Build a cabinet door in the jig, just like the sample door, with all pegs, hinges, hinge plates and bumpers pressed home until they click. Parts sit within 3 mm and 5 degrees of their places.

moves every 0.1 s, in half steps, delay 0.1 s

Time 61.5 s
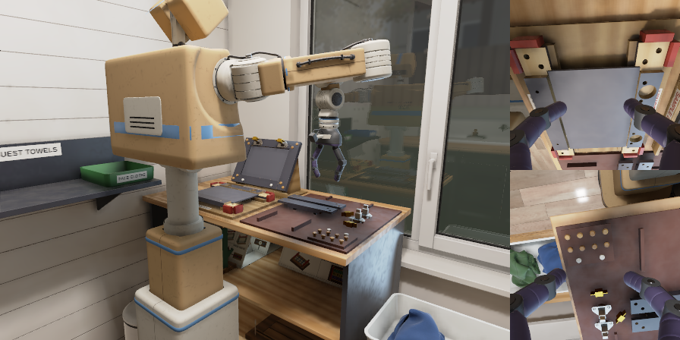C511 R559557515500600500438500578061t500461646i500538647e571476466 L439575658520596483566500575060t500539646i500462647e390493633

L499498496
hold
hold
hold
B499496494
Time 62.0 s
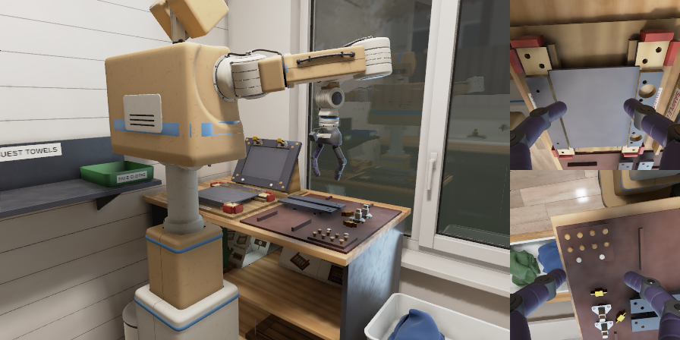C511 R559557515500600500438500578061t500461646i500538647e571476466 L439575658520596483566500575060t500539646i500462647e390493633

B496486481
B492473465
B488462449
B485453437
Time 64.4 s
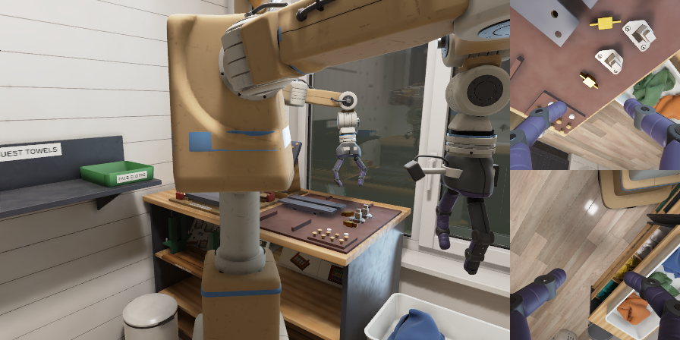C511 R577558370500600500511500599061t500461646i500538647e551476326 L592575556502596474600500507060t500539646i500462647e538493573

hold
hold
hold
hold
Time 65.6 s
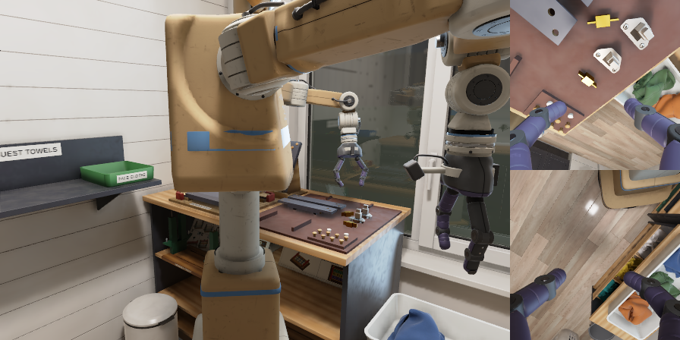C511 R576557371500600500510500599061t500461646i500538647e551476327 L591575558502596474600500509061t500539646i500462647e538493574

L453518578514460503500e456494534
L447534595516454503500
L444546600515450505500
L445552603515450507500
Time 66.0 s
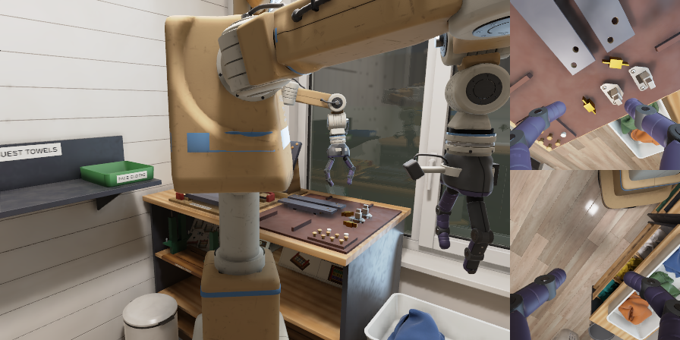C511 R576557371500600500510500599061t500461646i500538647e551476327 L583578573506598483594500534062t500540646i500461647e528492580

L448552601516450510500
L449552593514454509500
L454550582512458509500
L466542562511468506500
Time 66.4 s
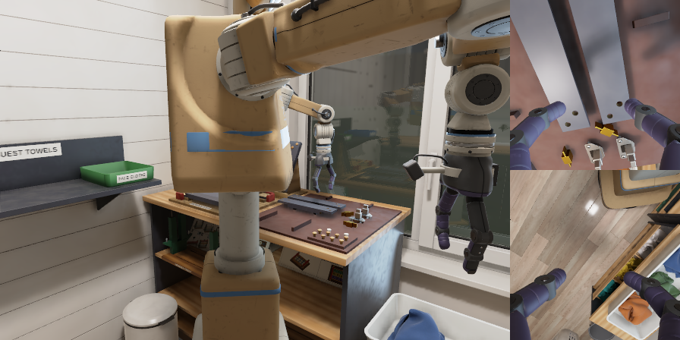C511 R576557371500600500510500599061t500461646i500538647e551476327 L571591596503600496574501567062t500540646i500461647e524498582

L478532538507480504500
L488518518504490501500
L495506505
L498498500502500500500
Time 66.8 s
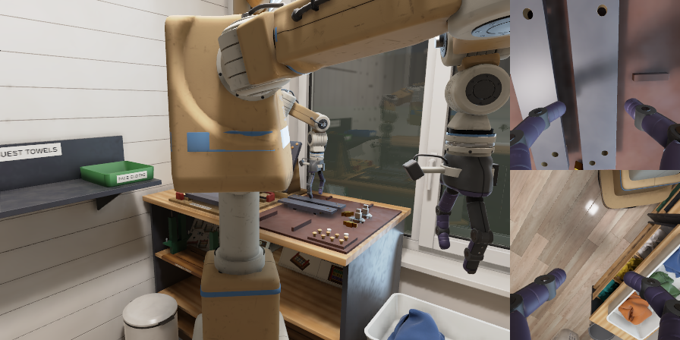C511 R576557371500600500510500599061t500461646i500538647e551476327 L567597604500600500565500576062t500540646i500461647e526501580

hold
hold
hold
hold
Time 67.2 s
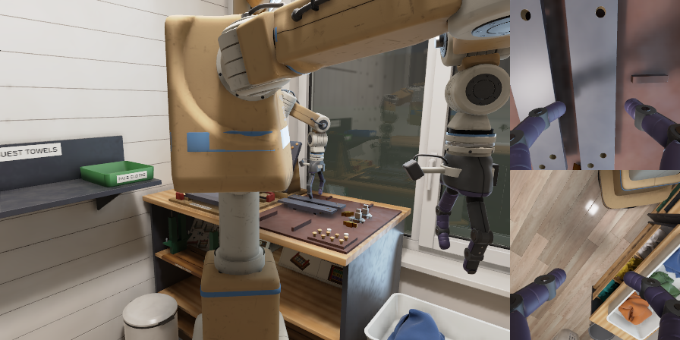C511 R576557371500600500510500599061t500461646i500538647e551476327 L567598605500600500565500576062t500540646i500461647e526501580

hold
L499496496
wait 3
L500504502
L501514504
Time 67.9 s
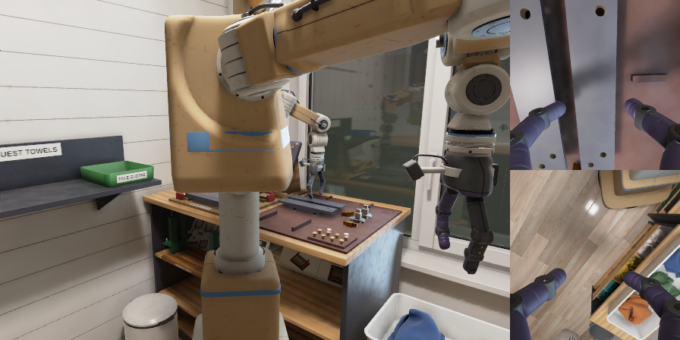C511 R576557371500600500510500599061t500461646i500538647e551476327 L568598604500600500565500576062t500540646i500461647e527501580

L500522502
L498526500
L497522497
L497516497
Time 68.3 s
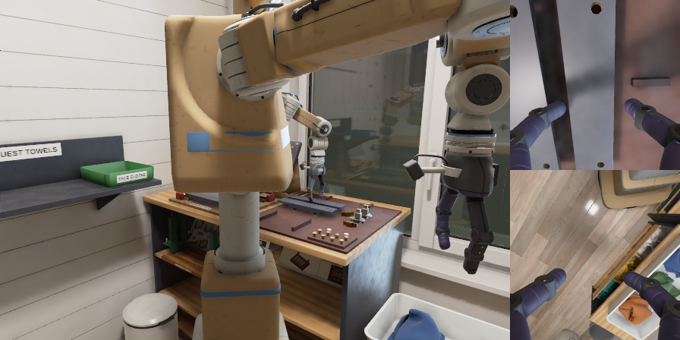C511 R576557371500600500510500599061t500461646i500538647e551476327 L568603605500600500565500576062t500540646i500461647e531506576

hold
hold
L497496497
Lt500490500i500510500
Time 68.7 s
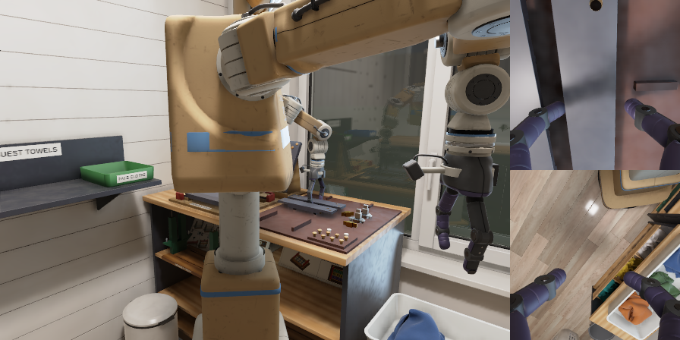C511 R576557371500600500510500599061t500461646i500538647e551476327 L568605605500600500565500576062t500540646i500461647e531507575

Lt500496500i500505500
Lt500494499i500510499
Lt500489497i500517496
Lt500489498
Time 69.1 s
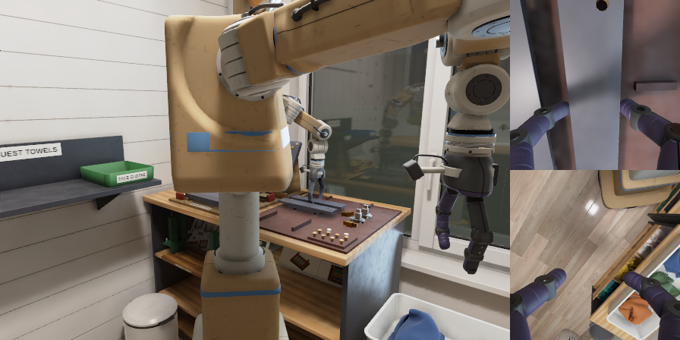C511 R576557371500600500510500599061t500461646i500538647e551476327 L568605605500600500565500576049t500533646i500467646e531507575

Lt500489498i500515497
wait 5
L495494495
hold
hold
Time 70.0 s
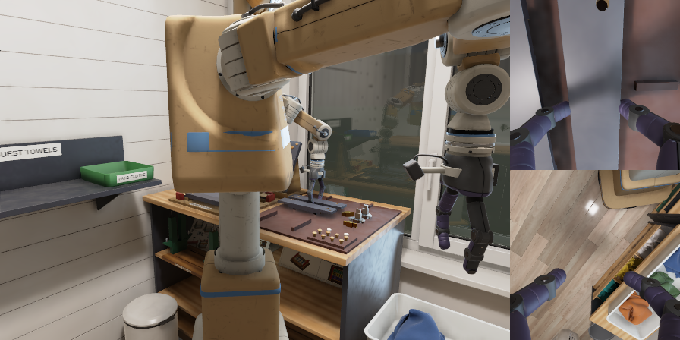C511 R576557371500600500510500599061t500461646i500538647e551476327 L568605605500600500565500576047t500532646i500468646e531507575

L497496497
L497494497
L497480497
L495464495
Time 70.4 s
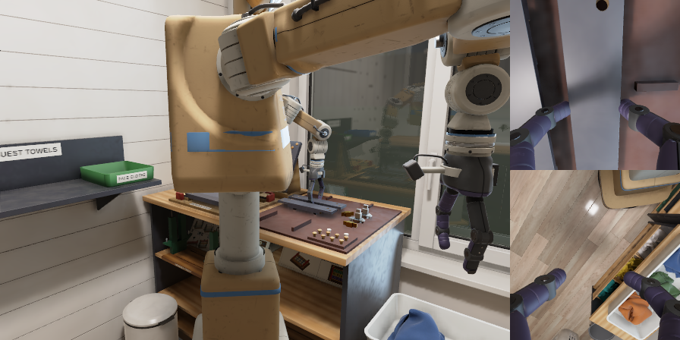C511 R576557371500600500510500599061t500461646i500538647e551476327 L568604605500600500565500576047t500532646i500468646e530506576

L483452482500494500500
R497498497 L470448467500484500500
L446450448500468500500
L422456434498456500500
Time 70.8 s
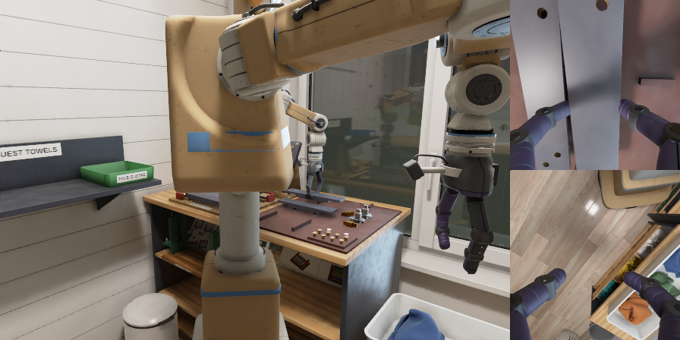C511 R576557371500600500510500599061t500461646i500538647e551476327 L564596601500600501559499581047t500532646i500468646e522500582

L404466432498444500500
L398478441498440500500
L397488455498438502500
L398492470496438501500
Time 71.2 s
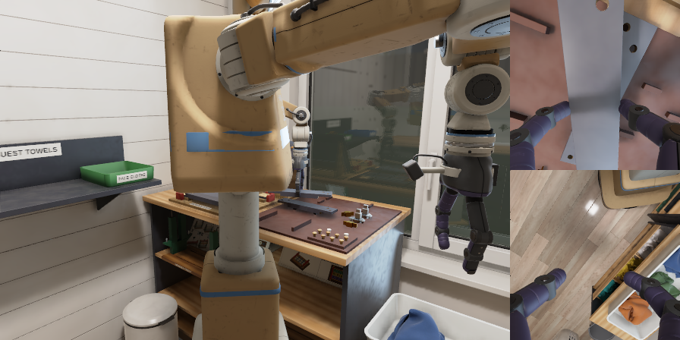C511 R576557371500600500510500599061t500461646i500538647e551476327 L546590589501600502525498597047t500532646i500468646e501493590

L397496486496436501500
L396500500498436500500
L397502515498438500500
L398502529498438500500e437466491
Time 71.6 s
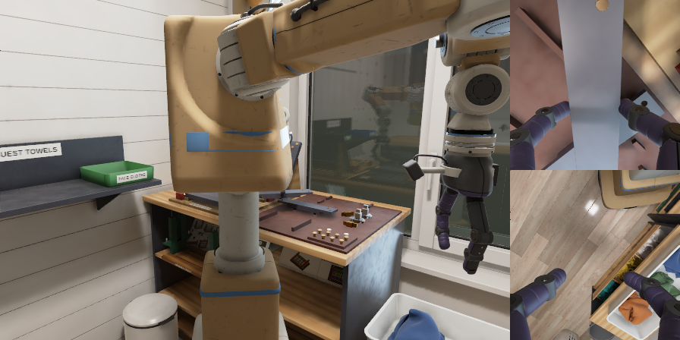C511 R576557371500600500510500599061t500461646i500538647e551476327 L522591588500600501474499597047t500532646i500468646e482483590

L401504544498438500500e443474488
L404508557498438500500e452478488
L412510565500446500500e463486490
L426510568500454500500
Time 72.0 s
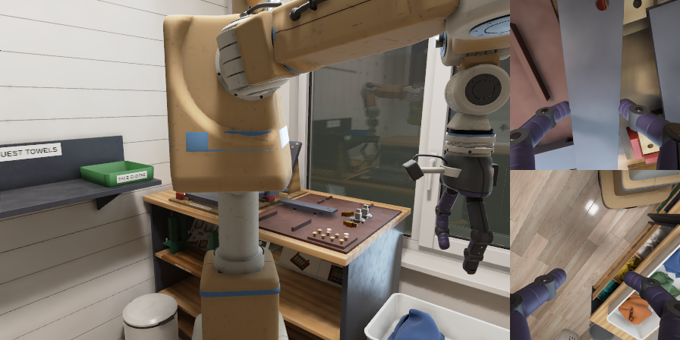C511 R576557371500600500510500599061t500461646i500538647e551476327 L505592597500600500440500580047t500532646i500468646e473479589

L448510554500468500500
L467510538502480500500
L484504517502490500500
hold
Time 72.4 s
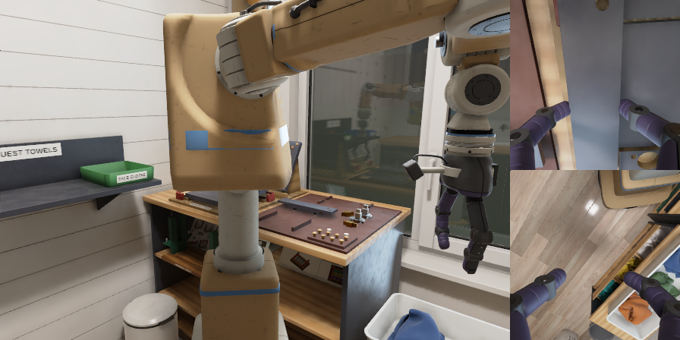C511 R576557371500600500510500599061t500461646i500538647e551476327 L496595608500600500425500566047t500532646i500468646e471479588

hold
L498496498
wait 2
L500498498
hold
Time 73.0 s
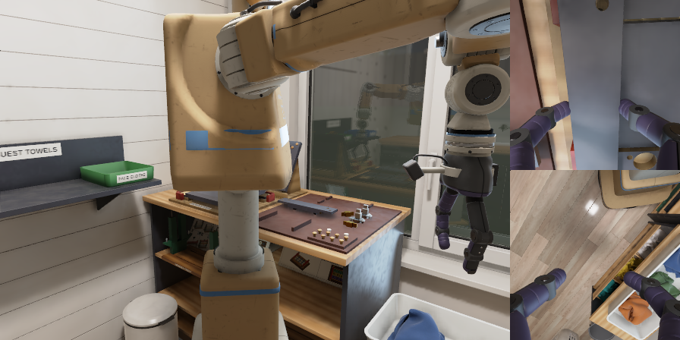C511 R576557371500600500510500599061t500461646i500538647e551476327 L495595608500600500424500565047t500532646i500468646e471479588

L500498500
hold
hold
hold
L497504497495500503500
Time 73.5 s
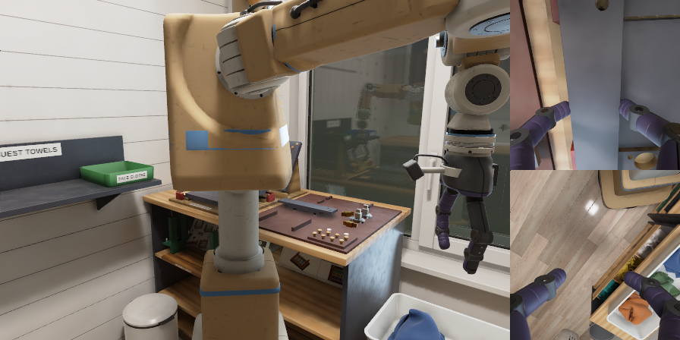C511 R576557371500600500510500599061t500461646i500538647e551476327 L496596609500600500424500565047t500532646i500468646e471479588

L497512495492500507500
L499516496
L498514498
L500510502
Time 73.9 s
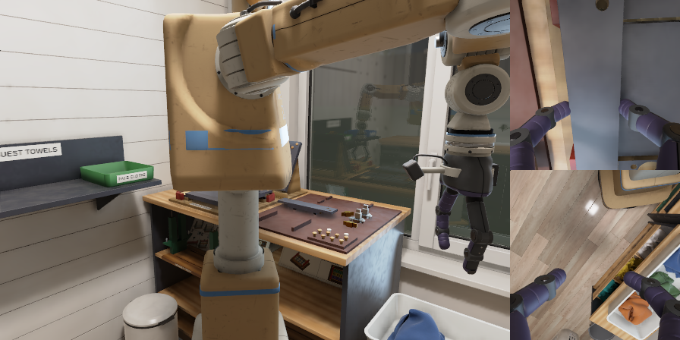C511 R576557371500600500510500599061t500461646i500538647e551476327 L496598608497600497424500565047t500532646i500468646e475482589

L501504504
L502500502505500497500
L500500500509500494500
L500502500514500501500
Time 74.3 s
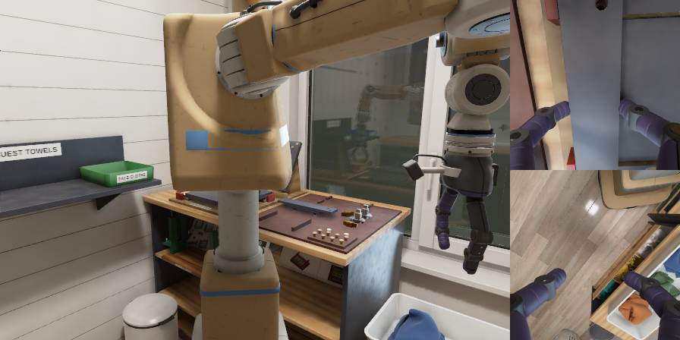C511 R576557371500600500510500599061t500461646i500538647e551476327 L496600609497600497424500565047t500532646i500468646e476483589

L500504500514500509500t500493499i500512498
L502502500510500508500t500498500i500504500
Lt500501500i500499500
Lt500503500i500497500
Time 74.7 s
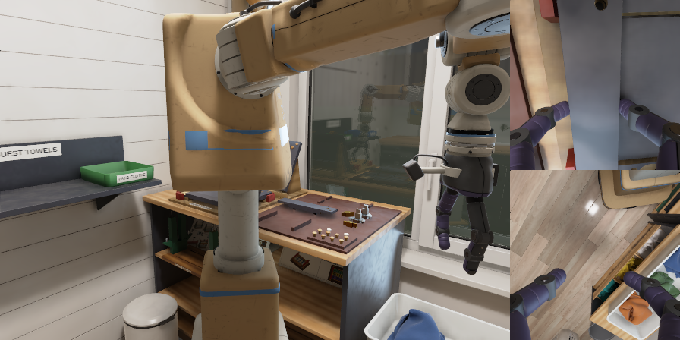C511 R576557371500600500510500599061t500461646i500538647e551476327 L496601609494600506425491565048t500532646i500467647e477483590

Lt500505500i500495500
Lt500507500i500494500
Lt500505500
hold
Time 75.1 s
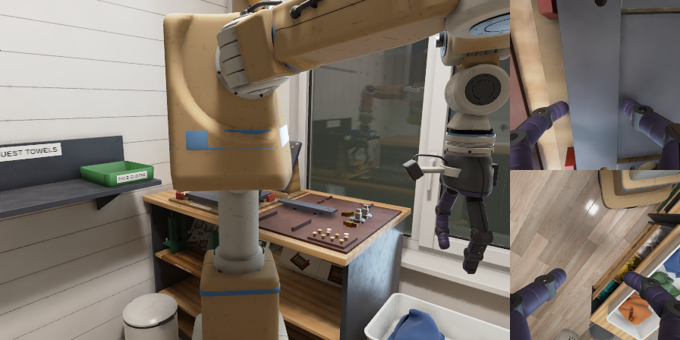C511 R576557371500600500510500599061t500461646i500538647e551476327 L496602609494600506425491565060t500539646i500462647e477483590

Li500499500
hold
hold
L498476498
L500458498500502500500
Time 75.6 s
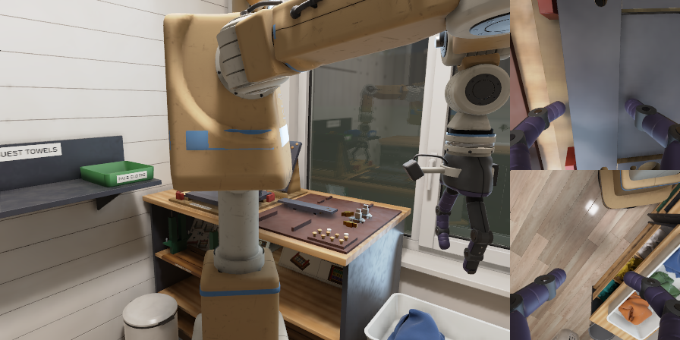C511 R576557371500600500510500599061t500461646i500538647e551476327 L496601609494600506425491565062t500540646i500460647e477483590

L516452503498510502500
L537458508496524501500
L565470512495542503500
L586482510495556503500
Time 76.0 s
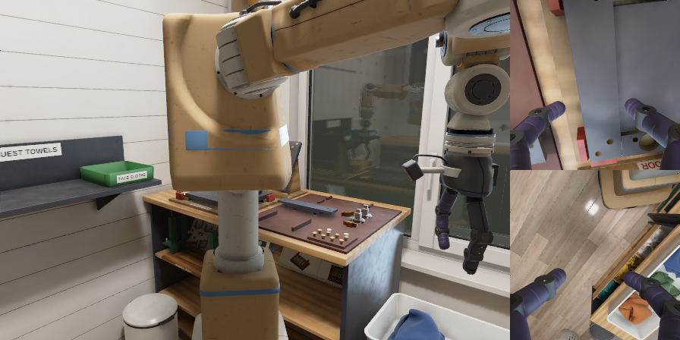C511 R576557371500600500510500599061t500461646i500538647e551476327 L503592611494600505436492577062t500540646i500460647e476481589

L595492506493564505500
L593496497493566505500
L591500485494566507500
L589500478496566507500
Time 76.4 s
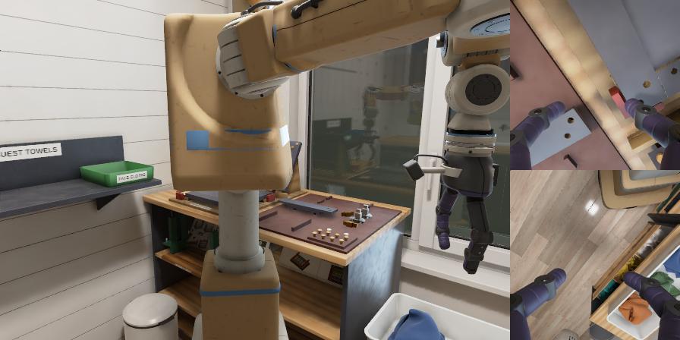C511 R576557371500600500510500599061t500461646i500538647e551476327 L521591611493600503472495596062t500540646i500460647e486486591

L586502469496566507500
L584504463498566508500
L580506452500566508500
L577508445500564508500
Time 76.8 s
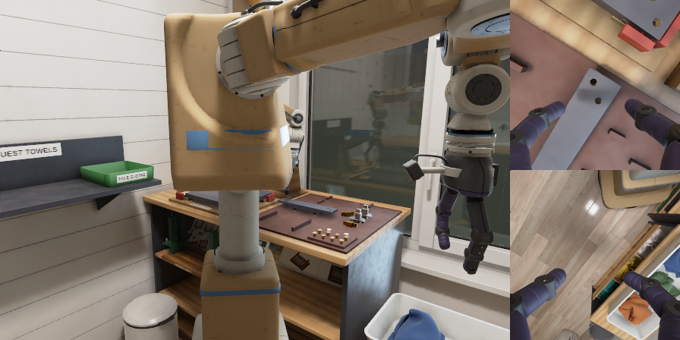C511 R576557371500600500510500599061t500461646i500538647e551476327 L541593604489599505524498597062t500540646i500460647e505495589

L570510439501562506500
L562510438501556506500
L544512446501544506500e556512477
L529514461501528504500
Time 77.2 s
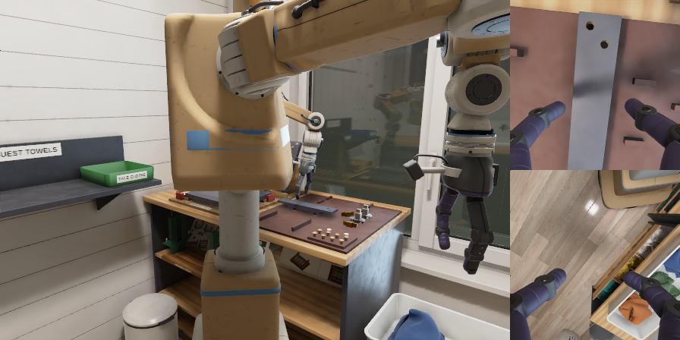C511 R576557371500600500510500599061t500461646i500538647e551476327 L554596592487599510560500580062t500540646i500460647e518499585

L513508478500514500500
hold
L496498499500500500500
hold
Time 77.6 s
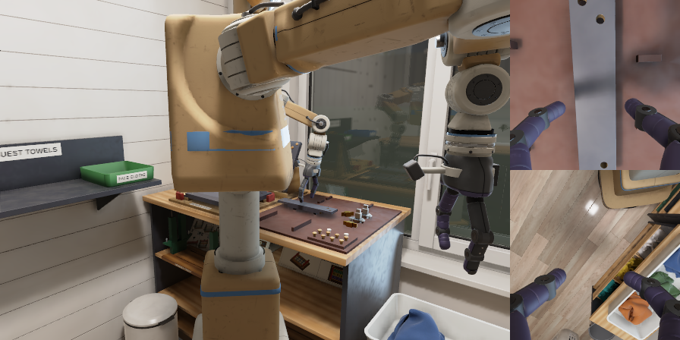C511 R576557371500600500510500599061t500461646i500538647e551476327 L556597590487599511565500576062t500540646i500460647e520500584

hold
L498506500
L498518500
L496526499
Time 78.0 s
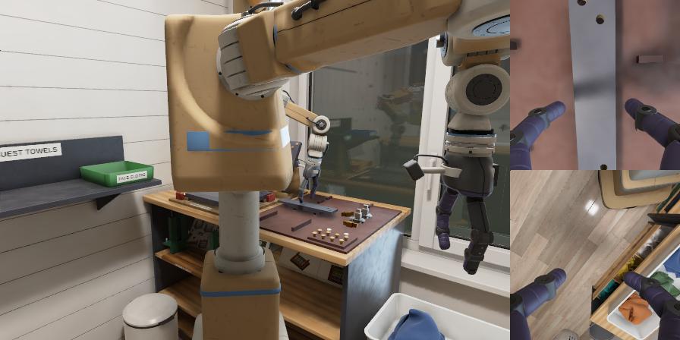C511 R576557371500600500510500599061t500461646i500538647e551476327 L555599590486598511565500576062t500540646i500460647e521501583

L498524500500502498500
L496520499
L496514499
L498506498
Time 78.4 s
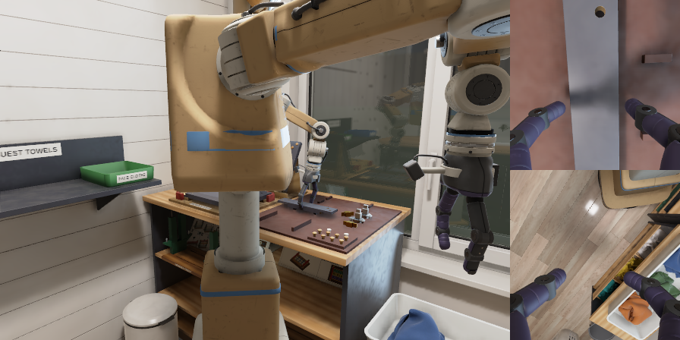C511 R576557371500600500510500599061t500461646i500538647e551476327 L555604590487599511565500576062t500540646i500460647e521503582

hold
hold
Lt500494500i500506500
Lt500498500i500503500
Lt500495500i500508499
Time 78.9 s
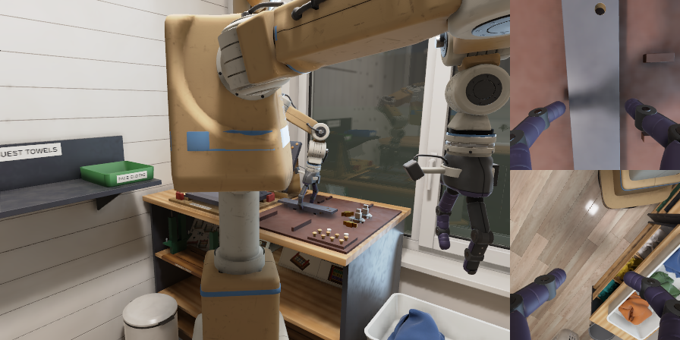C511 R576557371500600500510500599061t500461646i500538647e551476327 L555605590487599511565500576060t500539646i500461647e521504582

Lt500495500i500505500
Li500505500
Lt500495500i500499500
Lt500497499i500506499
